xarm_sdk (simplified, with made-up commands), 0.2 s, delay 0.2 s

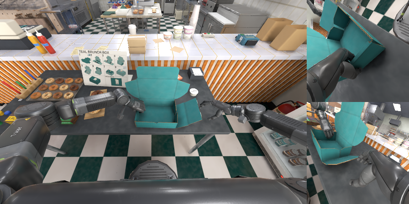R 412 -340 107, 8 47 -88, 79 50 34, 71, tips 15 4 124, 21 89 125, 4 89 126, -12 90 122, -27 88 110. L 475 97 38, 32 17 -93, 8 98 20, 3, tips 15 -39 123, 18 -57 123, 4 -57 123, -12 -56 121, -27 -59 109. Base. Head -1 51. Camera 67 -5 655, 62 -1 -78, -2 -100 0
right.set_servo_cartesian([411.9, -339.7, 107.2, 158.8, -19.4, 129.6])
right.set_gripper_position(625)
right.move_thumb(15.1, 3.8, 124.3)
right.move_index(20.7, 89.3, 125.4)
right.move_middle(4.1, 89.5, 125.6)
right.move_ring(-12.3, 89.8, 121.6)
right.move_little(-26.8, 87.8, 109.6)
left.set_servo_cartesian([475.3, 97.0, 38.0, 167.8, 17.6, 171.7])
left.set_gripper_position(30)
left.move_thumb(15.0, -38.7, 122.7)
left.move_index(17.6, -57.4, 123.3)
left.move_middle(4.0, -57.0, 122.6)
left.move_ring(-12.0, -55.8, 120.7)
left.move_little(-27.4, -58.8, 109.0)
base.move(0.0, 0.0, 0.0)
head.move(-1.2, 51.2)

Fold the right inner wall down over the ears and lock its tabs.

right.set_servo_cartesian([425.0, -276.0, 129.8, 154.9, -13.7, 142.4])
right.set_gripper_position(624)
right.move_thumb(15.2, 3.7, 124.4)
right.move_index(20.7, 89.1, 125.5)
right.move_middle(4.4, 89.4, 125.7)
right.move_ring(-12.3, 90.3, 121.2)
right.move_little(-27.6, 91.2, 108.4)
left.set_servo_cartesian([474.9, 98.4, 34.1, 167.5, 17.4, 171.7])
left.set_gripper_position(0)
left.move_thumb(19.2, -72.6, 104.6)
left.move_index(19.5, -40.4, 116.2)
left.move_middle(4.7, -50.7, 119.9)
left.move_ring(-11.7, -53.0, 119.6)
left.move_little(-27.4, -58.7, 109.0)
head.move(-1.1, 51.2)
